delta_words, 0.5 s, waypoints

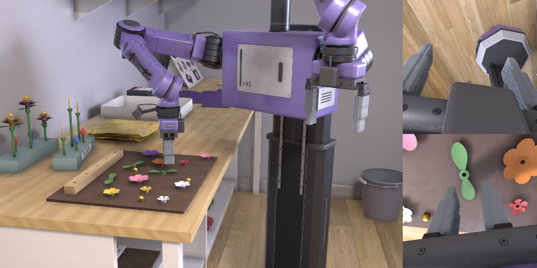R -95 430 1351, -1 100 0, -12 0 99, 31. L 269 230 964, 0 100 0, -74 0 67, 94. Base. Camera 484, 0 26 97, 100 0 0

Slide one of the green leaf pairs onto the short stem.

R right 5 down 31 near 4 ccw 1 L away 1 B500500500
